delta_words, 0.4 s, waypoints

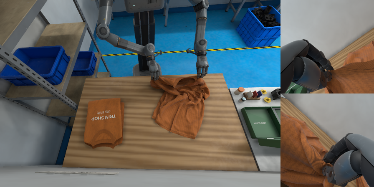R 57 824 588, 6 94 -35, 15 -35 -92, 0, tips 17 45 120, 25 59 125, 6 59 125, -13 52 121. L 366 783 562, -2 86 -51, -1 51 86, 0, tips 17 -48 120, 25 -60 125, 6 -59 125, -13 -52 121. Base. Camera 957, -7 87 48, 100 8 0

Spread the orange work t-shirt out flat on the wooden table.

R left 45 down 21 away 17 tipnear 1t506528484i498476489m500487494r500500500 L left 44 down 40 away 17 tipnear 1 ccw 2t505473483i498525488m500514494r500500500 B500500500
